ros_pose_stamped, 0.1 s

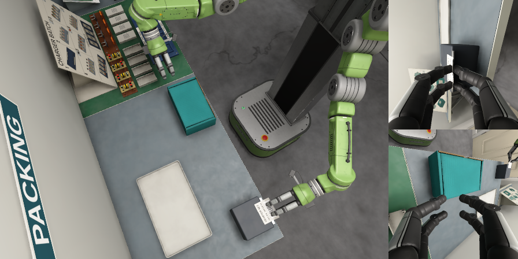R 616 -187 971, 2 62 -79, 10 78 61, 24, tips 18 -20 147, 18 19 146, -18 20 146, -18 -20 147. L 538 466 900, 92 -9 -38, -38 4 -92, 0, tips 18 6 146, 18 -7 146, -18 -7 147, -18 6 146. Base. Camera 804 392 1886, -17 -32 -93, -87 50 -2
right_pose: {position: {x: 0.6158, y: -0.1868, z: 0.9709}, orientation: {x: -0.049, y: -0.944, z: -0.326, w: 0.005}}
right_gripper: {position: 0.0236}
right_thumb: {thumb_x: 0.0182, thumb_y: -0.0201, thumb_z: 0.1469}
right_index: {index_x: 0.0184, index_y: 0.0194, index_z: 0.1463}
right_middle: {middle_x: -0.0184, middle_y: 0.0201, middle_z: 0.1464}
right_ring: {ring_x: -0.0184, ring_y: -0.0200, ring_z: 0.1466}
left_pose: {position: {x: 0.5381, y: 0.4659, z: 0.9001}, orientation: {x: -0.559, y: 0.615, z: -0.412, w: 0.374}}
left_gripper: {position: 0.0000}
left_thumb: {thumb_x: 0.0183, thumb_y: 0.0058, thumb_z: 0.1459}
left_index: {index_x: 0.0184, index_y: -0.0070, index_z: 0.1463}
left_middle: {middle_x: -0.0184, middle_y: -0.0066, middle_z: 0.1466}
left_ring: {ring_x: -0.0184, ring_y: 0.0061, ring_z: 0.1459}
base: {forward: 0.0000, left: 0.0000, turn_left: 0.000}

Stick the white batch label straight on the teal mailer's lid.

right_pose: {position: {x: 0.6156, y: -0.1867, z: 0.9711}, orientation: {x: -0.049, y: -0.944, z: -0.326, w: 0.005}}
right_gripper: {position: 0.0234}
right_thumb: {thumb_x: 0.0182, thumb_y: -0.0196, thumb_z: 0.1470}
right_index: {index_x: 0.0184, index_y: 0.0203, index_z: 0.1465}
right_middle: {middle_x: -0.0184, middle_y: 0.0206, middle_z: 0.1470}
right_ring: {ring_x: -0.0184, ring_y: -0.0196, ring_z: 0.1469}
left_pose: {position: {x: 0.5432, y: 0.4653, z: 0.9099}, orientation: {x: -0.588, y: 0.645, z: -0.363, w: 0.327}}
left_thumb: {thumb_x: 0.0183, thumb_y: -0.0029, thumb_z: 0.1418}
left_index: {index_x: 0.0184, index_y: 0.0074, index_z: 0.1391}
left_middle: {middle_x: -0.0184, middle_y: 0.0105, middle_z: 0.1380}
left_ring: {ring_x: -0.0184, ring_y: -0.0090, ring_z: 0.1383}
base: {forward: 0.0000, left: -0.0001, turn_left: 0.000}
